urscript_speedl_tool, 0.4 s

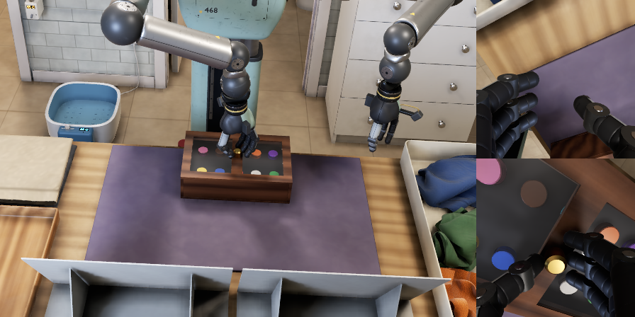R 65 1205 1442, 8 100 5, 83 -9 55, 21, tips 0 -20 144, 23 17 147, 0 18 147, -23 17 147. L 436 1131 1420, 0 100 1, -50 0 -87, 35, tips 0 28 145, 23 -25 146, 0 -26 147, -23 -25 147. Base. Camera 1314, 4 65 76, 100 -6 0

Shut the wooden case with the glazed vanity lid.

speedl(in_tool([0.000, 0.000, 0.000, 0.00, 0.00, 0.00]), a=5) # right
rq_move(147) # right
set_thumb([0.000, -0.040, 0.000]) # right
set_index([0.000, 0.038, 0.000]) # right
set_middle([0.000, 0.035, 0.000]) # right
set_ring([0.000, 0.038, 0.000]) # right
speedl(in_tool([0.000, 0.000, 0.000, 0.00, 0.00, 0.00]), a=5) # left
rq_move(184) # left
set_thumb([0.000, 0.000, 0.000]) # left
set_index([0.000, 0.000, 0.000]) # left
set_middle([0.000, 0.000, 0.000]) # left
set_ring([0.000, 0.000, 0.000]) # left
set_base([0.000, 0.000, 0.000])
